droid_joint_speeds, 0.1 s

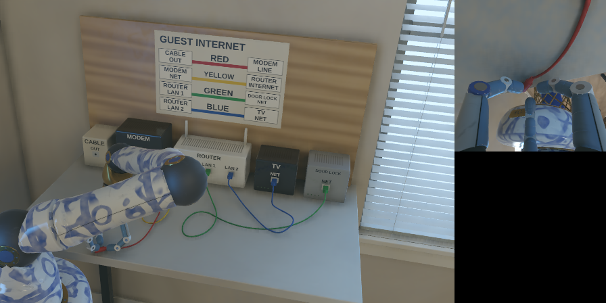R joints 77 70 82 130 -61 74 -171, 327 -46 16, -26 17 -95, -80 -59 11, 24, tips 0 -20 133, 17 10 133, -17 10 133. Torso joints 504. Base. Camera -616 -497 848, 87 12 -47, 16 -99 4

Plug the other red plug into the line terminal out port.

[0.00, 0.03, -0.06, 0.00, -0.06, -0.03, -0.01, 0.83, 0.000, 0.000, 0.000, 0.000, 0.000, 0.000, 0.000, 0.000, 0.000, 0.000, 0.000, 0.000, 0.00]
